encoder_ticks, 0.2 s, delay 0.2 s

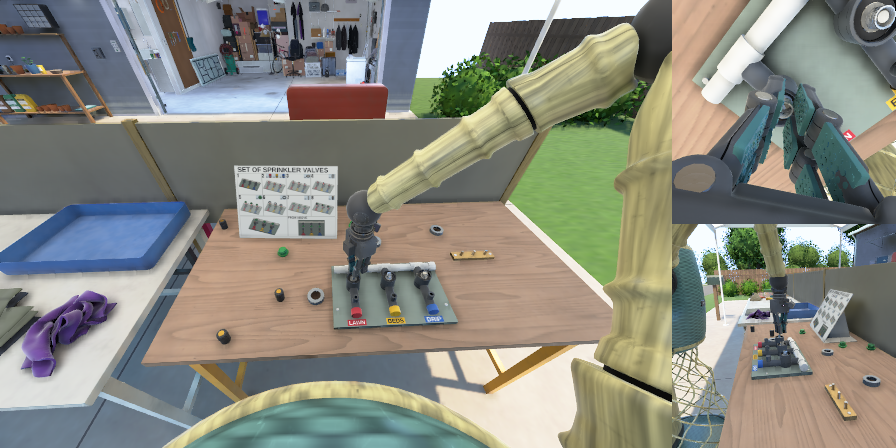R joints 134 22 37 126 -67 -44 134, 572 -73 107, 0 0 -100, -87 -49 0, 11. Torso joints 609. Base. Head 0 41. Camera 135 -1 666, 76 -1 -65, -1 -100 0
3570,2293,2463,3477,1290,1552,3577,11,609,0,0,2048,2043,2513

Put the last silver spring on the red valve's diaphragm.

3569,2279,2466,3480,1289,1561,3592,9,609,0,0,2048,2043,2513
